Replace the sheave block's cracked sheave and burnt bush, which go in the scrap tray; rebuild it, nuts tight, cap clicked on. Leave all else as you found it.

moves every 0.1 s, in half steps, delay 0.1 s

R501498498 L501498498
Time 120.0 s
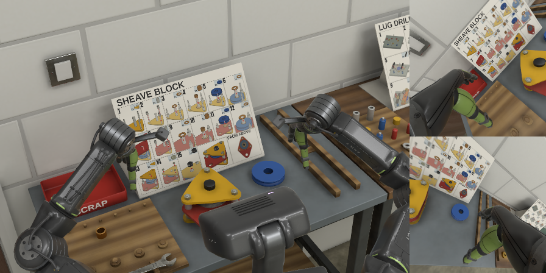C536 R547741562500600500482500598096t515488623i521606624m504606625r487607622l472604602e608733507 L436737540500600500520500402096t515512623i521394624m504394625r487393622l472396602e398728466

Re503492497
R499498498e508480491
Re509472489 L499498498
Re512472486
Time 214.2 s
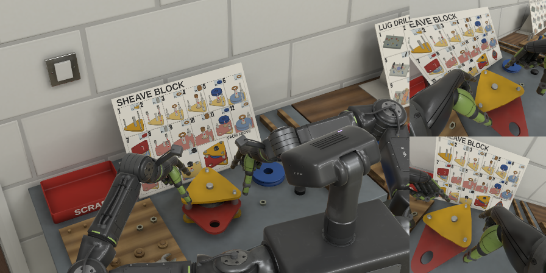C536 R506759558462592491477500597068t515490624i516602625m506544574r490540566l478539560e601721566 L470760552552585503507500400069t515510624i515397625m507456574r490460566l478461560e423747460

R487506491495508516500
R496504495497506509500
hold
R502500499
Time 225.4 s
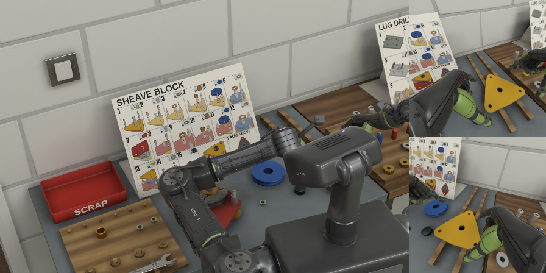C536 R589766599453586479457499590069t515490624i515604624m506544574r490540566l478539560e673743534 L553763584548585519535501406068t515510623i515397625m507456574r490459566l478461559e467743530

hold
R497498497
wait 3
Li501498499m499500502
Lt500501500i503498500m499498518
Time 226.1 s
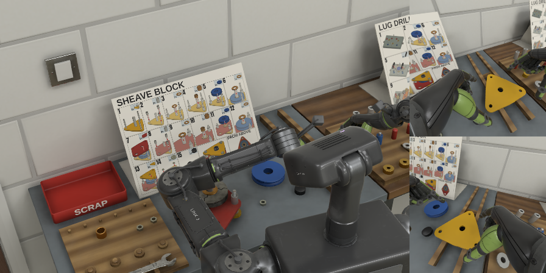C536 R588766599453586479457499590069t515490624i515604624m506544574r490540566l478539560e673743534 L552763584548585519535501406068t515510623i515397625m507456574r490459566l478461559e467743529

Li506497500m498481539
Lt500501500i507496499m500449546
Lt500501500m501446532
Lm502460512
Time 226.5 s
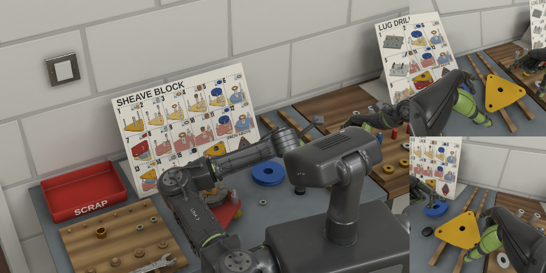C536 R588766599453586479457499590069t515490624i515604624m506544574r490540566l478539560e673743534 L552763584548585519535501406091t515512623i523396625m505414625r490459566l478461559e467743529

Lm501480500
hold
hold
hold
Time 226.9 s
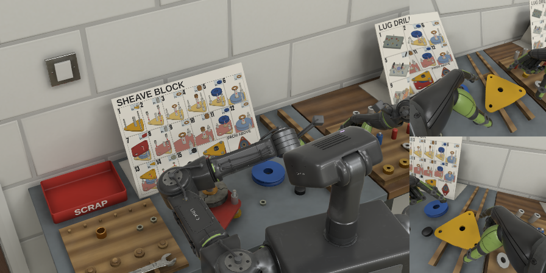C536 R588766599453586479457499590069t515490624i515604624m506544574r490540566l478539560e673743534 L552763584548585519535501406096t515512623i523396625m506395625r490459566l478461559e467743529

L489480493499498504500
L473466487497496509500
L443470478494494514500
L417482467491492517500
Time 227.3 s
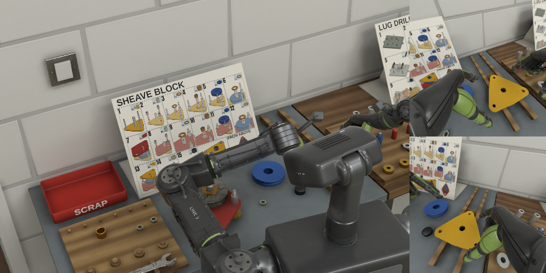C536 R588766599453586479457499590069t515490624i515604624m506544574r490540566l478539560e673743534 L548759582544588519537501407096t515512623i523396625m506394625r490459566l478461559e466740529

L400490461489490518500e450472465
L398494460487490521500
L398496460487490521500
L400496461487490521500
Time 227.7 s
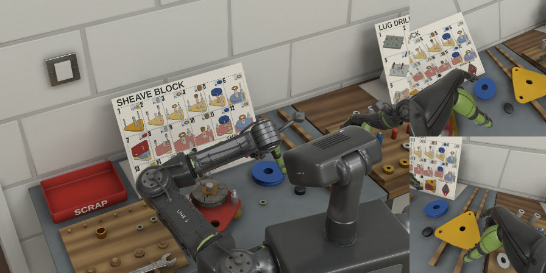C536 R588766599453586479457499590069t515490624i515604624m506544574r490540566l478539560e673743534 L527757574530594514544500410096t515512623i523396625m506394625r490459566l478461559e455735522

L400496461487490521500
L398496462488490522500e453478449
L398498462488490522500e452462439
L400498461489490520500e456470438
